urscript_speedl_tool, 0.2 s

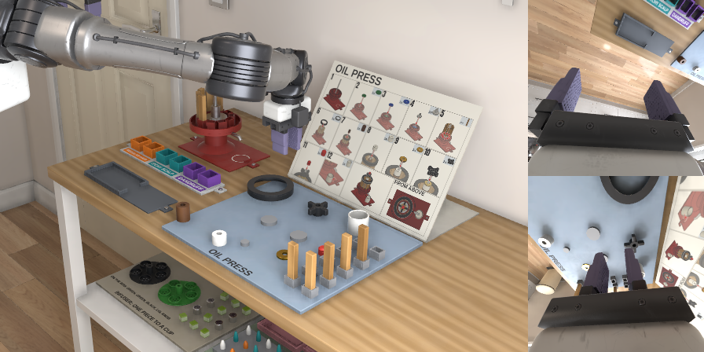R 51 669 1534, 0 100 0, 73 0 68, 27. L -421 449 1751, 0 100 0, 83 0 -56, 94. Base. Camera 837, 0 44 90, 100 -1 0

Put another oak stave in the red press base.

speedl(in_tool([-0.236, -0.046, 0.025, 0.00, 0.00, 0.00]), a=5) # right
rq_move(182) # right
speedl(in_tool([0.000, 0.000, 0.000, 0.00, 0.00, 0.00]), a=5) # left
rq_move(0) # left
set_base([0.000, 0.000, 0.00])
